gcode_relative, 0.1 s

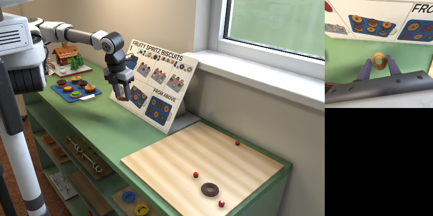R 573 -47 104, 16 2 -99, 12 -99 0, 43. Camera -80 -787 560, 69 56 -46, 64 -77 0

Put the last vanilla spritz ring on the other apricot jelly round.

G91 G1 X1.0 Y23.9 Z-1.0 A0.0 B0.1 C1.5 S41.0
